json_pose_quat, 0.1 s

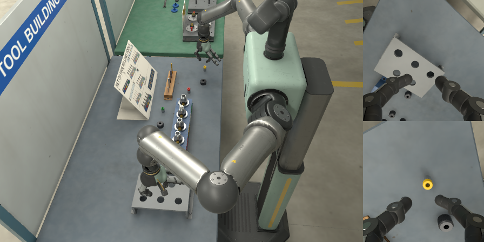R 321 -720 92, 0 1 -100, -94 34 0, 32, tips 0 -26 145, 23 102 129, 0 24 147, -23 102 129. L 452 349 316, 1 0 -100, 85 52 1, 32, tips 0 26 145, 23 -103 129, 0 -24 146, -23 -102 129. Base. Camera 259 891 1346, 9 -65 -75, -99 -9 -5
{"right": {"position": [0.321, -0.720, 0.092], "rotation": [0.002, -0.573, 0.820, 0.002], "gripper": 0.032, "thumb": [0.000, -0.026, 0.145], "index": [0.023, 0.102, 0.129], "middle": [0.000, 0.024, 0.147], "ring": [-0.023, 0.102, 0.129]}, "left": {"position": [0.452, 0.349, 0.316], "rotation": [0.004, 0.489, 0.872, 0.002], "gripper": 0.032, "thumb": [0.000, 0.026, 0.145], "index": [0.023, -0.103, 0.129], "middle": [0.000, -0.024, 0.146], "ring": [-0.023, -0.102, 0.129]}, "base": [0.000, 0.000, 0.000]}

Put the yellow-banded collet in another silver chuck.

{"right": {"position": [0.316, -0.731, 0.069], "rotation": [0.001, -0.572, 0.820, -0.002], "thumb": [0.000, -0.025, 0.145], "index": [0.023, 0.102, 0.130], "middle": [0.000, 0.024, 0.146], "ring": [-0.023, 0.102, 0.130]}, "left": {"rotation": [0.005, 0.489, 0.872, 0.001], "index": [0.023, -0.103, 0.128]}}
